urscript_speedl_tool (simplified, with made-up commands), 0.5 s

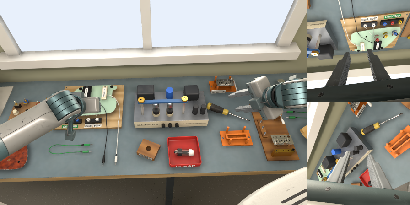R 282 713 549, -33 79 52, 45 61 -65, 44. L -248 715 542, 1 80 60, -100 4 -4, 43. Base. Camera 957, -2 79 61, 100 3 0

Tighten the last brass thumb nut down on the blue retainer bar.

right: speedl(in_tool([0.001, 0.000, 0.001, 0.00, 0.00, 0.00]), a=5)
right: rq_move(168)
left: speedl(in_tool([-0.001, 0.000, 0.001, 0.00, 0.00, 0.00]), a=5)
left: rq_move(169)
set_base([0.000, 0.000, 0.000])
